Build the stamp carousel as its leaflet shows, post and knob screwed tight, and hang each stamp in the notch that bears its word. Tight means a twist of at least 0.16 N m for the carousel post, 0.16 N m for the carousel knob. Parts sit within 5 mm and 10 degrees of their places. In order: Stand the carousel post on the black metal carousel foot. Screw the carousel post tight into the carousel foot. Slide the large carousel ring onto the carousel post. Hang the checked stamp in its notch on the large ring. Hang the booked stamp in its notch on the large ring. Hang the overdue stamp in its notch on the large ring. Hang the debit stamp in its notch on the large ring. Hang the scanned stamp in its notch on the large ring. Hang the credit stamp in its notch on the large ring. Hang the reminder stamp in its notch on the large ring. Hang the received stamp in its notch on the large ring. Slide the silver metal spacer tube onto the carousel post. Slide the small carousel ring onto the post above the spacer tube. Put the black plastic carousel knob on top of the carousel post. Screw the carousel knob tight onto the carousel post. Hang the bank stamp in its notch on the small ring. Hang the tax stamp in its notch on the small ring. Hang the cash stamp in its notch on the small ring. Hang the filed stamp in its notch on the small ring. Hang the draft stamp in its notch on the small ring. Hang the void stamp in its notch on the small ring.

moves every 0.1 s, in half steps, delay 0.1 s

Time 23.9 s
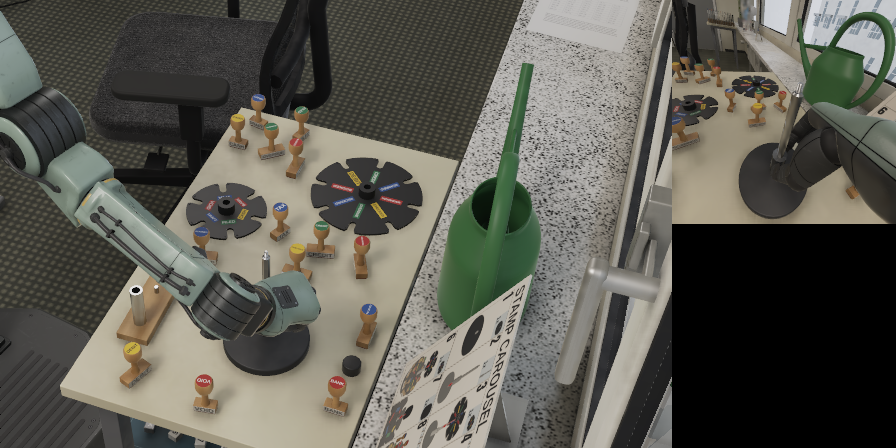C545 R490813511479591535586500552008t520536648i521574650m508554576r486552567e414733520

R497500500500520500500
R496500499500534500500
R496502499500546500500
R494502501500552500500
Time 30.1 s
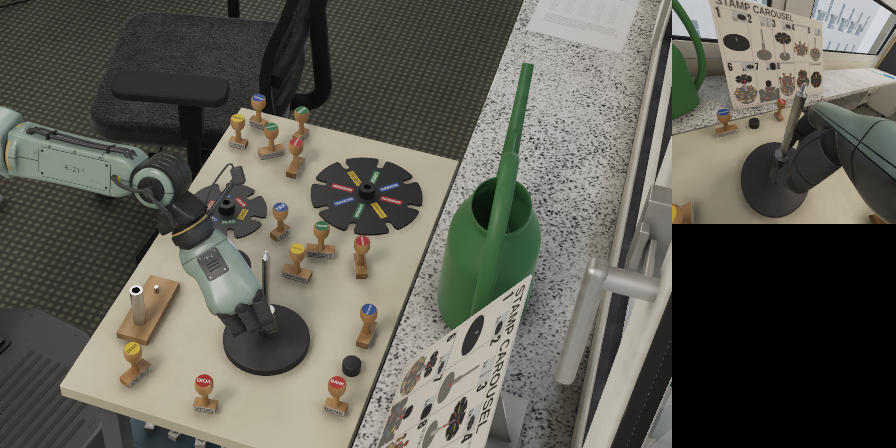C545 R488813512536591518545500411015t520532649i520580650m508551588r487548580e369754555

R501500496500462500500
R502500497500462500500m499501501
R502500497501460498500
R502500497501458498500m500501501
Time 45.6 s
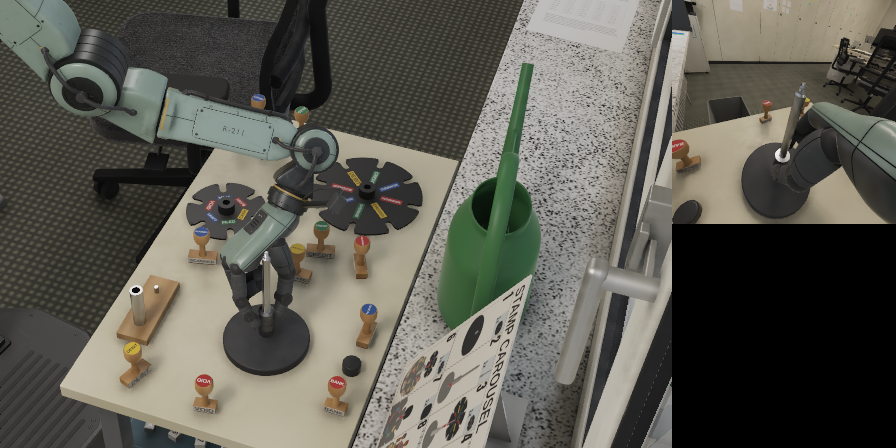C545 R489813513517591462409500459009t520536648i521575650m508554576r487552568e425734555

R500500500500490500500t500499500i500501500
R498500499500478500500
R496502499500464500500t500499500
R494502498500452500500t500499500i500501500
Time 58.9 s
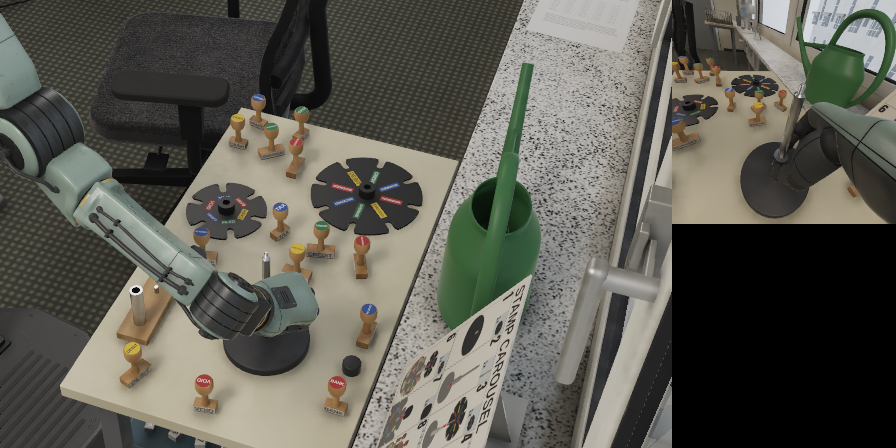C545 R490814512480591536588501547008t519536649i521575650m508552587r487548577e410736522

R496500499498548499500t501509498m500500496r500500497
R494500498501554498500m500500496r500500497
R496500499501560498500m500500496r500501497
R494500501500562500500
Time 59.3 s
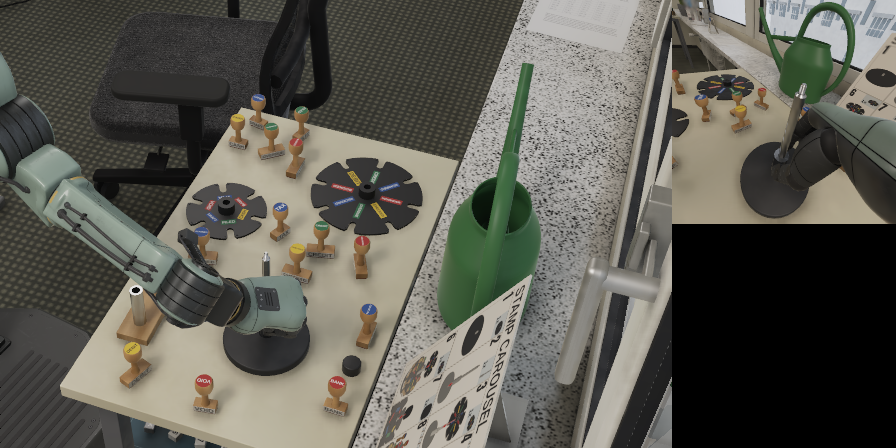C545 R490814512495591540599500512008t519536649i521575650m508552582r487549573e394747533

R494500501500560500500m500500496r500501497
R496500502498560499500
R496500502498558499500t502509498m500501497r500501497
R496500502500554500500
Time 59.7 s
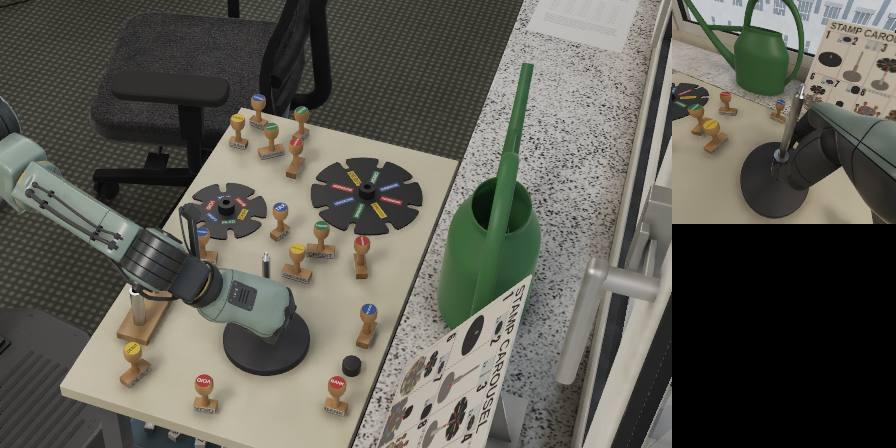C545 R489814512513591538594501465008t519536649i521575650m508552578r487550569e380753546

R498500503500550500500
R498500503498546499500m500501499r500501499
R498500503498542499500
R498500503498540499500
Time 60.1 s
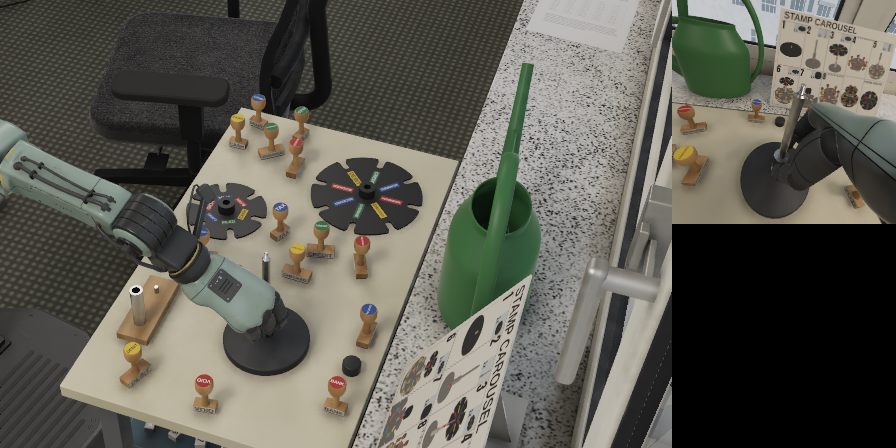C545 R489814512527591531574501433009t519536649i521575650m508553576r487551567e372754553

R500500503500540500500
R500500503500538500500
R500500503500538500500
R500500503500540500500
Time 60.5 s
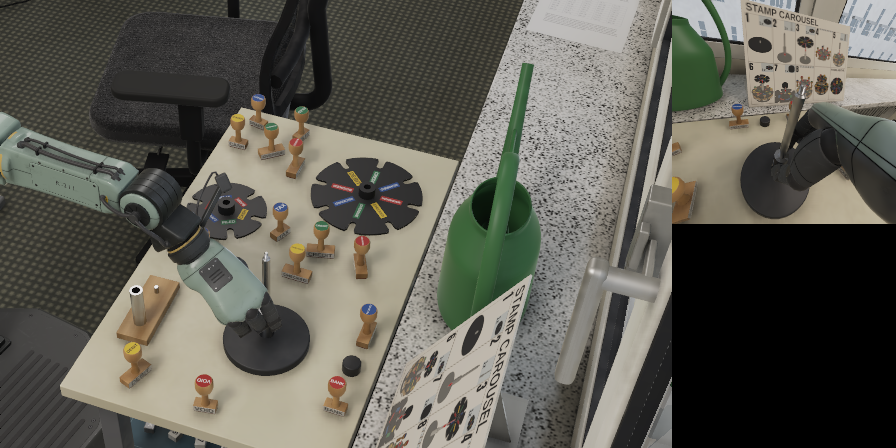C545 R489814512535591521551500414009t519536649i521575650m508554576r487551567e370754555

R499500504499540502500
R501502506499544502500
R502502504500548500500t504509498i501491498
R502500504500554500500
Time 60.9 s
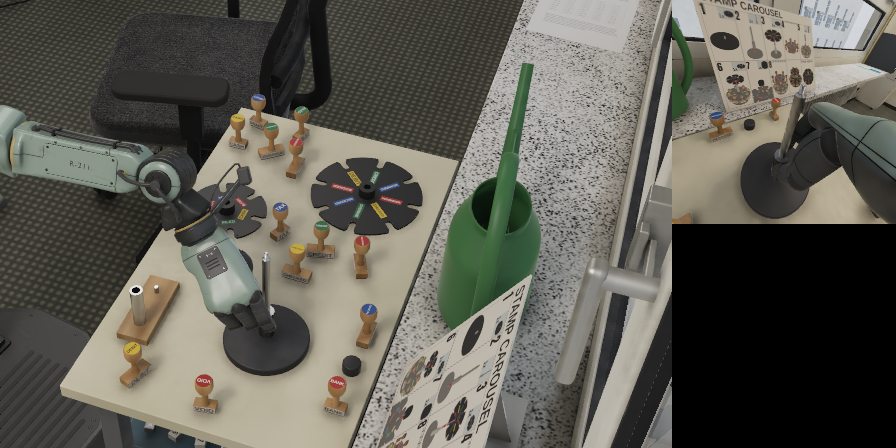C545 R488814512540591509520500402009t518536649i521575650m508554576r487551567e373754555

R503500505500558503500
R503500505500560503500
R503500505500562503500
R505500504500562503500
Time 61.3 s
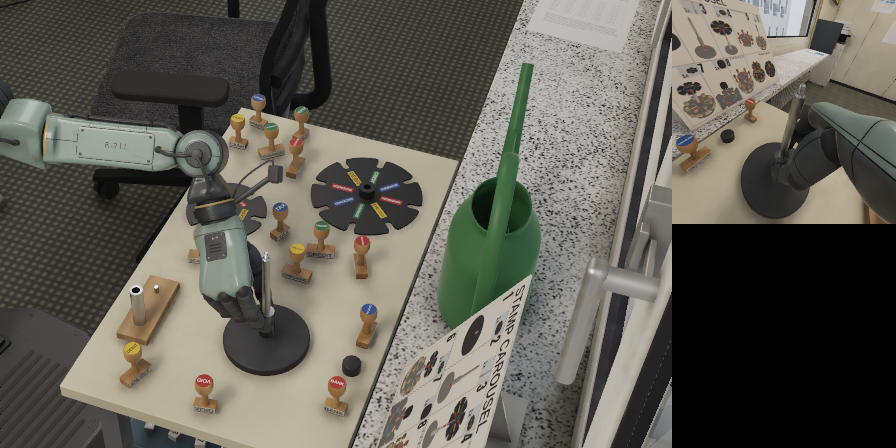C545 R488814513540591490476500403009t519536649i521575650m508554576r487551567e386752556

R506500505502562501500
R506500505502560501500
R508500503502560504500
R506500502502560504500
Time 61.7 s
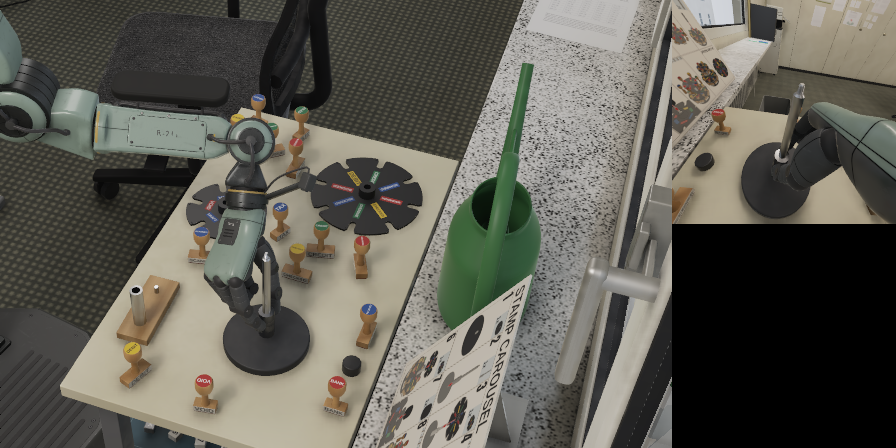C545 R489814513532591473435501424009t519536649i521575651m508554576r487551567e406745556

R506500502502556501500
R506500502502546501500
R504500501503532502500
R503498500503518502500
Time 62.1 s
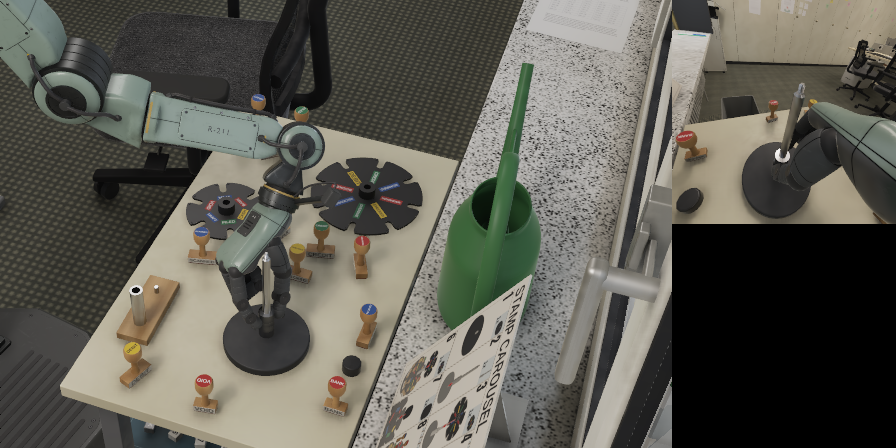C545 R489814513520591463411501454009t519537649i521576651m508554576r487551567e423736555

R501498498
hold
hold
R501500498t503506498i501493498
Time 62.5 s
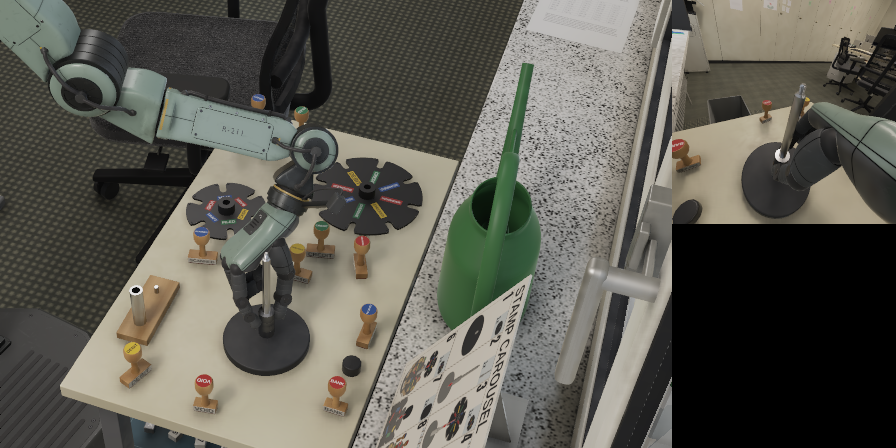C545 R489814513517591463409500459009t519537649i521575651m508554576r487551567e425734555

R501500498502498501500t501502500i500498500
R500500497502490501500t500499500i500501500
R500500497502480501500
R496502499502464501500t500499500
R496500499500450500500t500499500i500501500
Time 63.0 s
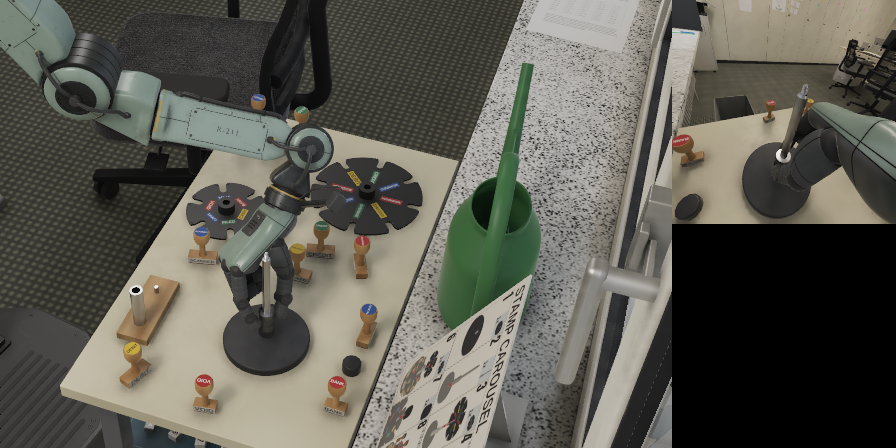C545 R489813513521591466414500448011t519535649i521578651m508554576r487551567e417740555

R494500498498444499500t500496500i499503500
R495500496498440499500t500496500i499505500
R495502496500438500500t500498500m500500502r500499502
R497502495500440500500i500501499m500499507r500499506
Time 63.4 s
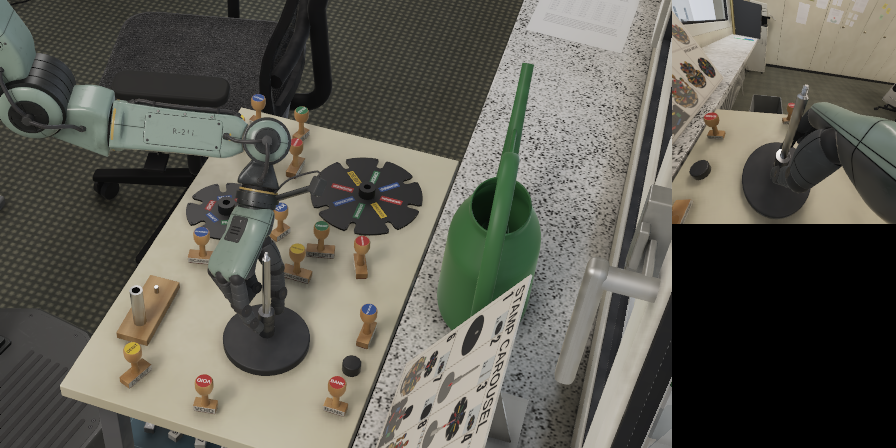C545 R489813513534591478445500417017t519532649i520581651m508554576r487551567e396749556

R497502495498440499500i500499499m500498509r500499506
R497502495498438499500m500499508r500499507
R497500495498438499500i500499500m499501504r500499506
R498500496500440497500m499500503r500499505
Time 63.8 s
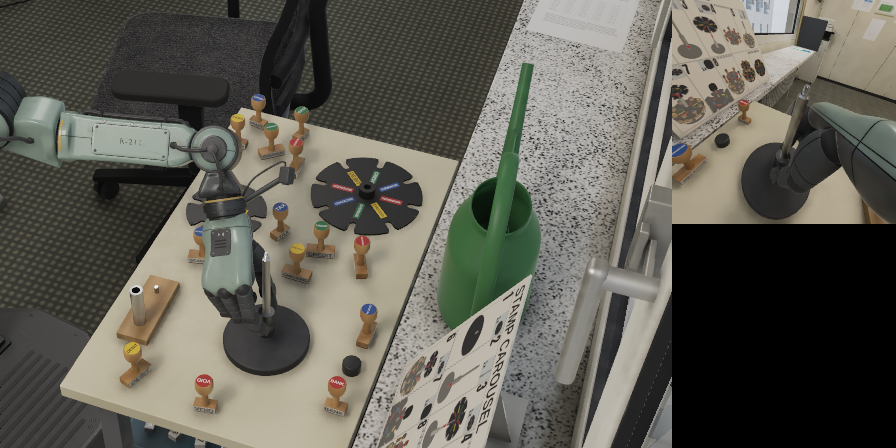C545 R489814512540592495488500401016t519532649i520581650m508552586r487549575e379753555

R499502494501444498500m500500503r500499503
R501502496501448498500m500500503
R501502496501452498500
R499502494500458500500
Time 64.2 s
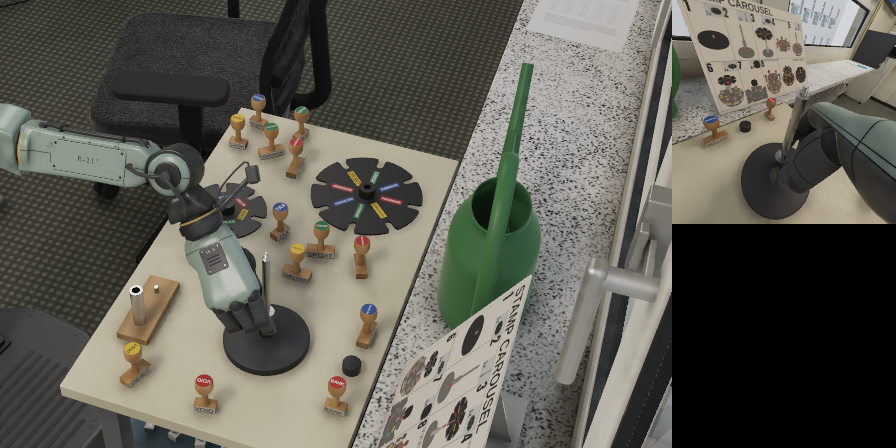C545 R489814512538592513530500405015t519532649i520581650m508552589r487548579e371754555

R501498496500460497500
R502500497500462497500
R501500496500462500500
R502500497500462500500
